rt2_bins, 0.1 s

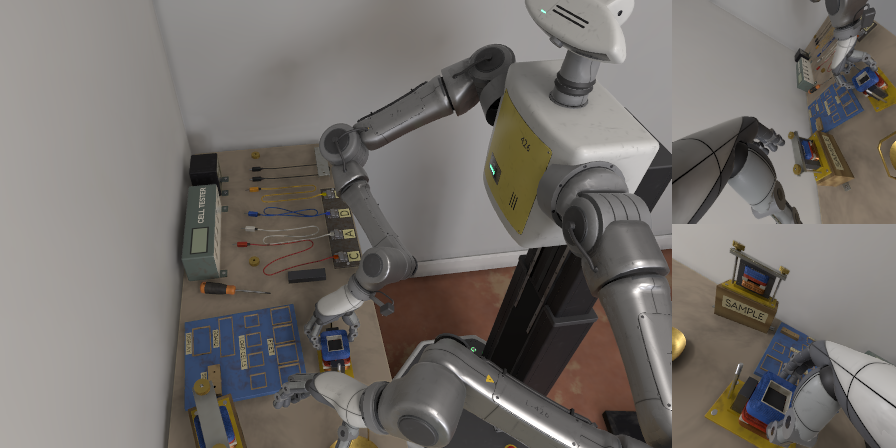R 508 129 94, 0 14 -99, 100 -1 0, 58, tips 12 13 134, 25 87 136, 6 87 136, -12 47 60. L 579 433 341, 47 18 -87, -50 86 -9, 104, tips 9 10 133, 25 -112 135, 6 -113 135, -11 -113 131. Base. Camera 591 752 1109, -10 -70 -71, -99 14 0

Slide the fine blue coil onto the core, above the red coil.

0 128 128 126 128 128 128 149 128 128 128 128 128 128 128 128 128 128 128 128 128 128 128 128 128 128 0 128 128 128 128 128 128 128 128 128 128 128 128 128 128 128
